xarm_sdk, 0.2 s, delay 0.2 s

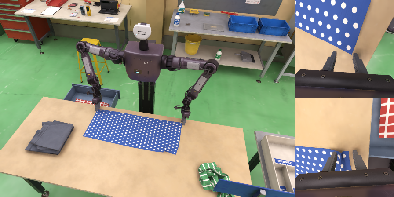R 249 -400 823, 32 0 -95, -95 1 -32, 40. L 265 390 823, 36 -1 -93, -91 -20 -35, 42. Base. Camera 1369 258 2217, -69 -12 -72, -18 98 1
right.set_servo_cartesian([249.2, -399.8, 822.6, -161.6, 0.1, -90.8])
right.set_gripper_position(312)
left.set_servo_cartesian([265.1, 389.8, 823.0, -159.3, -4.5, -79.3])
left.set_gripper_position(324)
base.move(0.0, 0.0, 0.0)

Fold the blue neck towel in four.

right.set_servo_cartesian([245.0, -398.2, 843.8, -164.4, -0.5, -88.8])
left.set_servo_cartesian([265.4, 401.3, 842.2, -163.9, -4.8, -74.9])
base.move(0.1, 0.1, 0.0)
